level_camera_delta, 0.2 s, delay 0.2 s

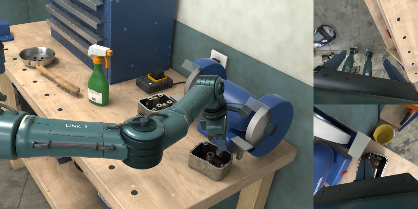R 237 641 852, 34 94 9, -17 15 -97, 1. L -470 498 974, 0 100 0, 99 0 -15, 110. Camera 725, 4 52 85, 100 -7 0

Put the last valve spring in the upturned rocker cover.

R499525505487513500499 L500500500
